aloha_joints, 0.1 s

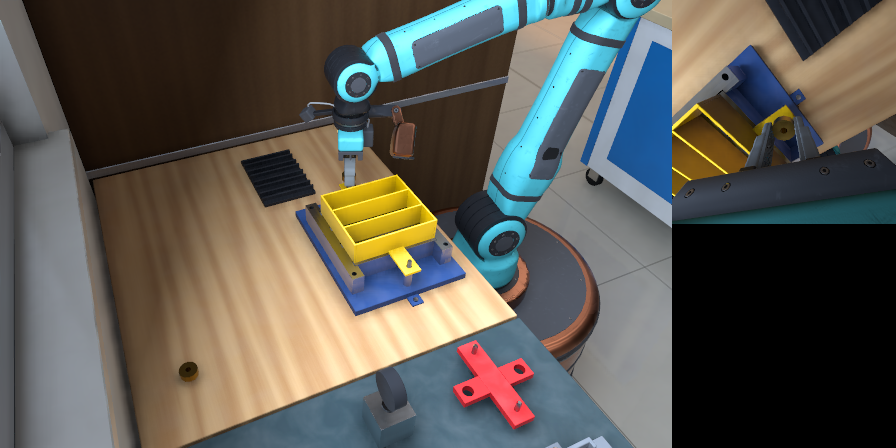R joints 28 -21 128 0 73 -164, 387 -175 89, 0 0 -100, -70 -72 -1, 28. Camera 1054 467 765, -53 -54 -66, -71 70 0
[0.496, -0.363, 2.234, 0.007, 1.269, -2.867, 0.25]

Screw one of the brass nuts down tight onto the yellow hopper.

[0.494, -0.361, 2.243, 0.007, 1.257, -2.865, 0.00]
